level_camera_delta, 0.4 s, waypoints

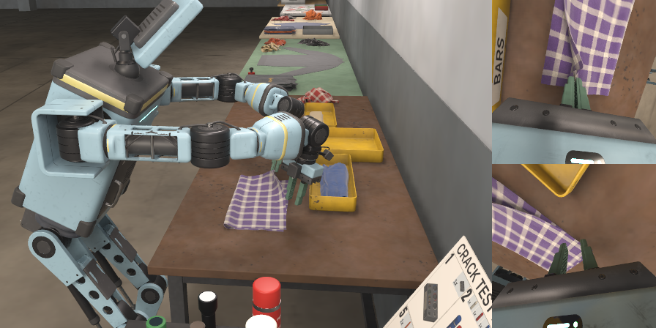R 129 633 1329, -21 98 3, 69 17 -70, 25. L 88 647 1593, -27 91 -31, -96 -24 12, 2. Base. Camera 701, -1 37 93, 100 1 0

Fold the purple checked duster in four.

R502496529493531496500 L500500500500500500498 B500500500
